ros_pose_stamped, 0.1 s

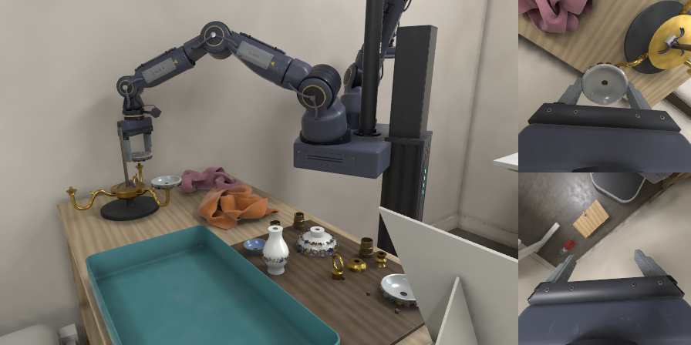R 43 -440 346, 0 0 -100, 87 50 0, 110. L 600 437 133, 0 0 -100, -10 100 0, 78. Base. Camera -380 1233 430, 51 -81 -29, -85 -53 -2
right_pose: {position: {x: 0.0433, y: -0.4398, z: 0.3457}, orientation: {x: -0.500, y: -0.866, z: 0.000, w: 0.000}}
right_gripper: {position: 0.1100}
left_pose: {position: {x: 0.5998, y: 0.4370, z: 0.1332}, orientation: {x: -0.048, y: 0.999, z: 0.001, w: 0.000}}
left_gripper: {position: 0.0783}
base: {forward: 0.0000, left: 0.0000, turn_left: 0.000}

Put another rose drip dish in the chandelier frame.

right_pose: {position: {x: 0.0432, y: -0.4397, z: 0.3457}, orientation: {x: -0.500, y: -0.866, z: -0.001, w: 0.000}}
left_pose: {position: {x: 0.5980, y: 0.4382, z: 0.1333}, orientation: {x: -0.048, y: 0.999, z: 0.001, w: 0.001}}
left_gripper: {position: 0.0683}
